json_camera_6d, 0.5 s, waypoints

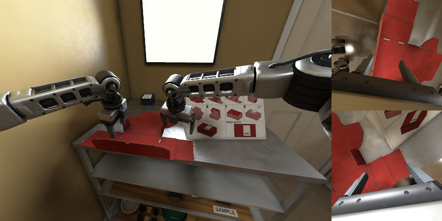R 54 75 491, 12 72 68, 90 20 -38, 110. L -204 75 473, -11 78 61, 17 -59 79, 72. Base. Camera 1254, 0 -90 -43
{"right": {"position": [0.054, 0.075, 0.491], "rotation": [0.408, -0.663, 0.628, 0.905, 0.200, -0.376], "gripper": 0.110}, "left": {"position": [-0.204, 0.075, 0.473], "rotation": [-0.979, -0.194, 0.067, 0.170, -0.589, 0.790], "gripper": 0.072}, "base": [0.000, 0.000, 0.000]}

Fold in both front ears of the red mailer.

{"right": {"position": [0.016, 0.091, 0.449], "rotation": [0.878, -0.457, 0.144, 0.374, 0.464, -0.803], "gripper": 0.110}, "left": {"position": [-0.311, 0.110, 0.482], "rotation": [-0.941, -0.335, -0.042, 0.146, -0.518, 0.843], "gripper": 0.072}, "base": [0.000, 0.000, 0.000]}
